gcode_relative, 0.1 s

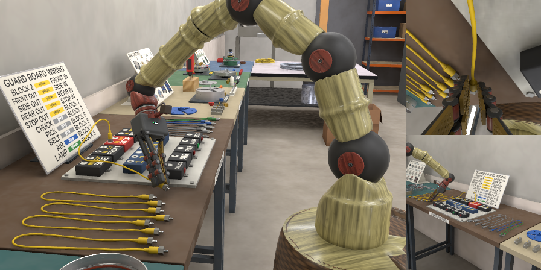R 433 -271 903, -11 64 -76, -82 -49 -29, 12. Base. Camera 572 812 1322, -22 -94 -27, -97 22 1

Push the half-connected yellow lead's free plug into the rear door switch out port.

G91 G1 X-0.8 Y-7.8 Z22.5 A-1.8 B-2.7 C0.5 S0.3
